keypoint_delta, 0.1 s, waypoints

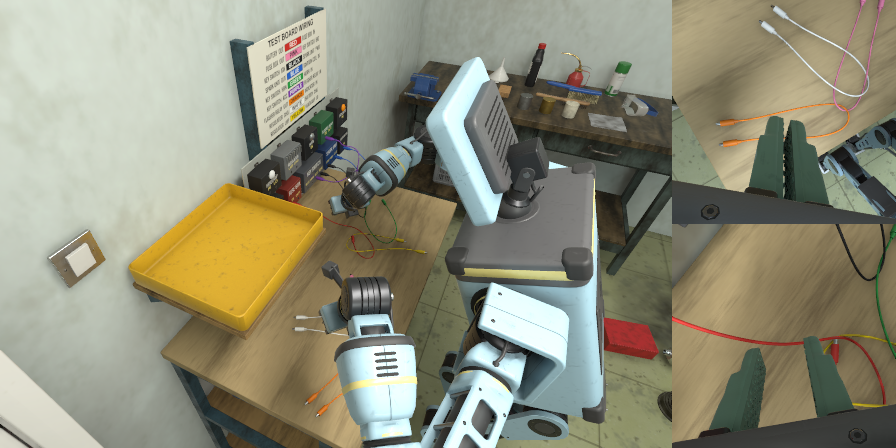R 22 810 980, -21 79 58, 94 0 34, 31. L 15 705 486, -17 90 41, 92 0 39, 4. Base. Camera 981, 0 66 75, 100 -1 0

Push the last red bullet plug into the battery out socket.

R517569487534501519540500494 L500500501504500501495500498 B500500500
